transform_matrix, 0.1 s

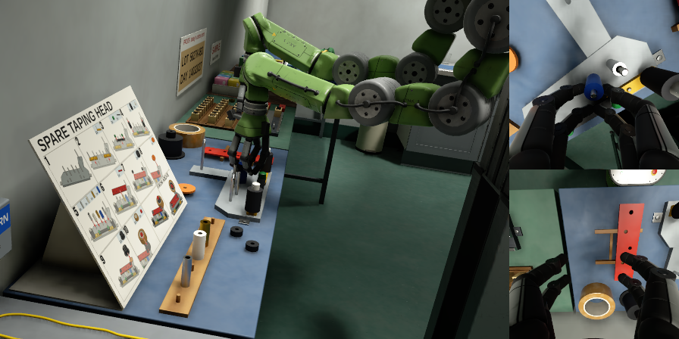R 571 -352 129, -1 0 -100, 0 100 0, 77, tips 18 -46 147, 18 47 147, -18 46 147, -18 -46 147. L 519 -57 59, -1 -1 -100, -61 -80 1, 22, tips 19 18 147, 18 -20 147, -18 -7 146, -18 7 146. Base. Camera 416 1180 525, 7 -93 -35, -98 -12 13
right matrix: -1.000 0.000 -0.006 0.571 0.000 1.000 -0.001 -0.352 0.006 -0.001 -1.000 0.129; gripper: 0.077; thumb: 0.018 -0.046 0.147; index: 0.018 0.047 0.147; middle: -0.018 0.046 0.147; ring: -0.018 -0.046 0.147
left matrix: 0.795 -0.606 -0.011 0.519 -0.606 -0.795 -0.008 -0.057 -0.004 0.013 -1.000 0.059; gripper: 0.022; thumb: 0.019 0.018 0.147; index: 0.018 -0.020 0.147; middle: -0.018 -0.007 0.146; ring: -0.018 0.007 0.146
base: 0.000 0.000 0.000

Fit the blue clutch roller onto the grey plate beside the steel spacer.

right matrix: -1.000 0.000 -0.006 0.571 0.000 1.000 -0.002 -0.352 0.006 -0.002 -1.000 0.129; gripper: 0.076; index: 0.018 0.047 0.146
left matrix: 0.801 -0.599 -0.012 0.519 -0.599 -0.801 -0.007 -0.057 -0.006 0.013 -1.000 0.059; gripper: 0.025; thumb: 0.019 0.020 0.147; index: 0.018 -0.021 0.147; middle: -0.018 -0.009 0.146; ring: -0.018 0.009 0.146
